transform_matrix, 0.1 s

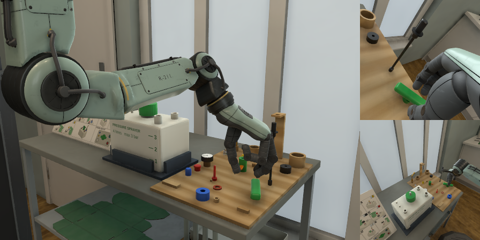R 409 259 87, -2 1 -100, 99 -10 -2, 30, tips 20 31 149, 31 81 150, 8 81 150, -13 48 80. Base. Camera 301 -458 385, -7 97 -24, 100 7 -1
matrix: 0.100 0.995 -0.018 0.409 0.995 -0.100 0.012 0.259 0.010 -0.019 -1.000 0.087; gripper: 0.030; thumb: 0.020 0.031 0.149; index: 0.031 0.081 0.150; middle: 0.008 0.081 0.150; ring: -0.013 0.048 0.080
base: 0.000 0.000 0.000

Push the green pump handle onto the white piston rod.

matrix: 0.143 0.990 0.001 0.427 0.990 -0.143 -0.004 0.245 -0.004 0.001 -1.000 0.069; thumb: 0.019 0.031 0.149; index: 0.031 0.081 0.149
